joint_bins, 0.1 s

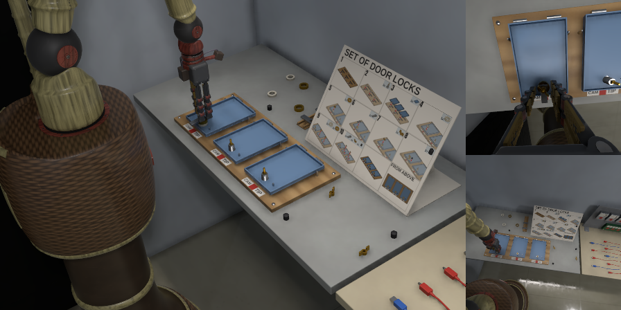R joints -25 15 46 107 1 11 -166, 395 175 892, 0 0 -100, 19 -98 0, 35. Torso joints 349. Base. Camera 86 -1443 1959, 19 77 -61, 95 -31 -10

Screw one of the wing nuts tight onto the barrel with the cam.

128 128 128 128 128 128 128 0 128 128 128 128
